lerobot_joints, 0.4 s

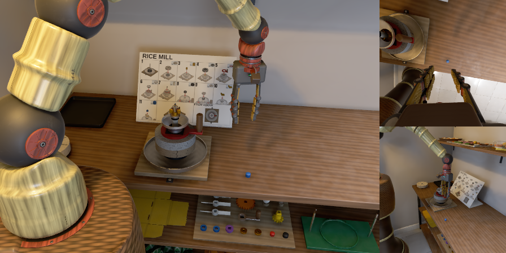R joints 50 34 22 76 0 47 -50, 467 -513 249, 0 0 -100, 1 -100 0, 48. Torso joints 393. Base. Camera -502 -225 840, 84 -10 -54, -11 -99 1
{"j1.pos": 49.6, "j2.pos": 34.1, "j3.pos": 22.1, "j4.pos": 76.4, "j5.pos": 0.0, "j6.pos": 46.9, "j7.pos": -49.9, "grip.pos": 36, "t1.pos": 392.8, "forward.pos": 0.0, "left.pos": 0.0, "turn_left.pos": 0.0}

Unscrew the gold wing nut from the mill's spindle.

{"j1.pos": 45.5, "j2.pos": 30.7, "j3.pos": 22.4, "j4.pos": 79.0, "j5.pos": -0.2, "j6.pos": 47.7, "j7.pos": -28.2, "grip.pos": 36, "t1.pos": 392.7, "forward.pos": -0.1, "left.pos": 0.0, "turn_left.pos": 0.0}
